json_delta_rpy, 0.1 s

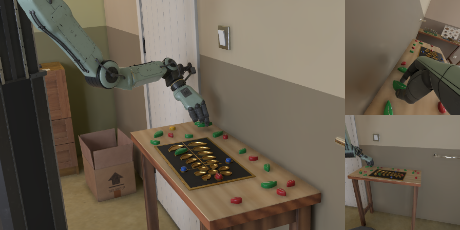R 260 602 36, 17 30 -94, 86 -51 -1, 9, tips 20 36 149, 21 76 150, 9 52 84, -13 48 74. Base. Camera 1219 -773 575, -60 74 -29, 79 61 -7

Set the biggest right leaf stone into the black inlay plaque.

{"arm": {"position": {"x": 1.3, "y": -9.6, "z": 6.9}, "rotation": {"roll": 0.0, "pitch": 0.0, "yaw": 1.4}, "grip": 0.00, "middle": {"middle_x": 0.0, "middle_y": 1.4, "middle_z": -1.5}, "ring": {"ring_x": 0.0, "ring_y": 1.0, "ring_z": -0.2}}}
